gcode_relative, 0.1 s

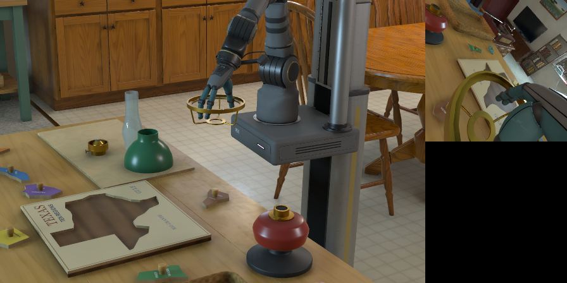R 412 311 202, 2 0 -100, 90 45 2, 81, tips 13 -18 100, 20 90 104, 4 96 105. Base. Camera 1118 1812 720, -39 -85 -34, -91 42 1

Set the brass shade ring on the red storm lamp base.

G91 G1 X0.2 Y0.8 Z-0.8
